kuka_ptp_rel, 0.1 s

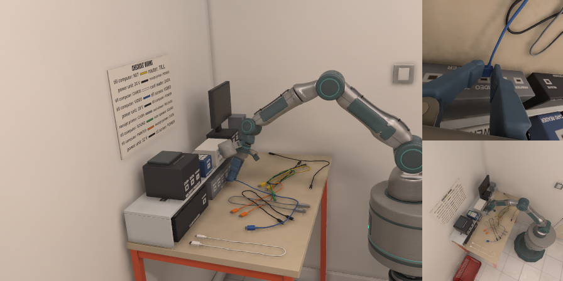R joints -7 42 82 25 36 -15, 742 155 872, 32 29 -90, -13 96 27, 18. Torso joints 79. Base. Camera 8 1621 1594, 46 -83 -31, -88 -46 -8

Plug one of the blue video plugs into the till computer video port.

PTP_REL {A1 -0.02, A2 0.18, A3 -0.25, A4 -0.05, A5 0.05, A6 0.07}
GRIP(0.3)
